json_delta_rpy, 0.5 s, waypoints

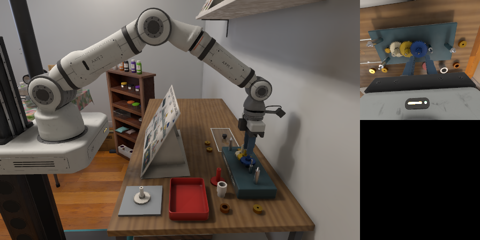R 734 -46 929, -1 0 -100, -2 -100 0, 26. Base. Camera 459 -706 1324, 4 92 -39, 100 -4 1

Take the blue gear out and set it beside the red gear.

{"arm": {"position": {"x": 7.8, "y": 2.1, "z": -10.6}, "rotation": {"roll": 0.2, "pitch": -0.2, "yaw": 0.0}}}
